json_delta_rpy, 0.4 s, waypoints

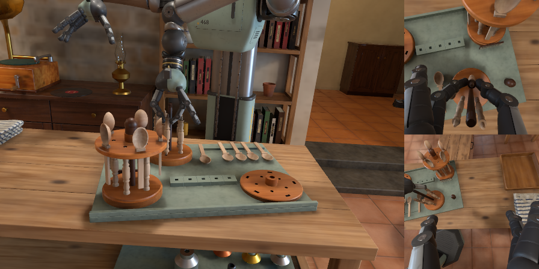R 522 -302 355, 52 25 -81, 42 -91 -1, 126, tips 0 -76 145, 23 103 129, 0 74 147, -23 103 129. L 580 34 155, 38 14 -92, 30 -95 -2, 10, tips 0 15 145, 23 -87 141, 0 -13 147, -23 -87 141. Base. Camera 1376 484 451, -86 -36 -35, -41 91 6

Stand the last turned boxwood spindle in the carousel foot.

{"right": {"position": {"x": -0.1, "y": 0.4, "z": 0.2}, "rotation": {"roll": 0.5, "pitch": 0.1, "yaw": -0.1}, "thumb": {"thumb_x": 0.0, "thumb_y": 0.3, "thumb_z": 0.1}, "index": {"index_x": 0.0, "index_y": -0.4, "index_z": 0.3}, "ring": {"ring_x": 0.0, "ring_y": -0.4, "ring_z": 0.3}}, "left": {"position": {"x": 0.1, "y": -0.7, "z": -9.1}, "rotation": {"roll": -0.2, "pitch": 0.2, "yaw": -0.2}, "grip": 0.00, "thumb": {"thumb_x": 0.0, "thumb_y": -7.1, "thumb_z": -2.6}, "index": {"index_x": 0.0, "index_y": 0.1, "index_z": 0.1}, "middle": {"middle_x": 0.0, "middle_y": 12.6, "middle_z": -5.2}, "ring": {"ring_x": 0.0, "ring_y": 0.1, "ring_z": 0.1}}, "base": {"forward": -0.1, "left": -0.5, "turn_left": 0.0}}
